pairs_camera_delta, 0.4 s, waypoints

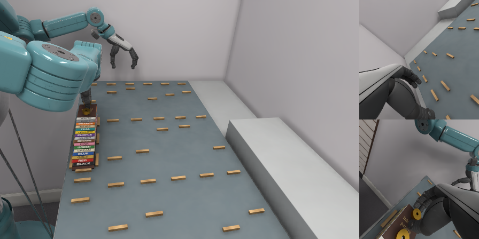R -310 -59 852, -9 85 52, -35 -52 78, 28, tips 15 26 124, 24 68 125, 6 69 126. L -246 -236 1112, -10 84 53, -96 5 -26, 66, tips 15 -7 124, 21 -87 126, 4 -87 125. Base. Camera 512, 10 -85 -52

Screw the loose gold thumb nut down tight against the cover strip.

R: position x=+1 y=-1 z=+1 rotation rx=+3.9 ry=-34.4 rz=-20.3 thumb thumb_x=+0 thumb_y=+0 thumb_z=+0 index index_x=+0 index_y=-1 index_z=+0 middle middle_x=+0 middle_y=+0 middle_z=+0 | L: position x=+0 y=+0 z=+0 grip=-1 thumb thumb_x=+0 thumb_y=+0 thumb_z=+0 index index_x=+0 index_y=+0 index_z=+0 middle middle_x=+0 middle_y=+0 middle_z=+0 | base forward=+0 left=+0 turn_left=+0.0
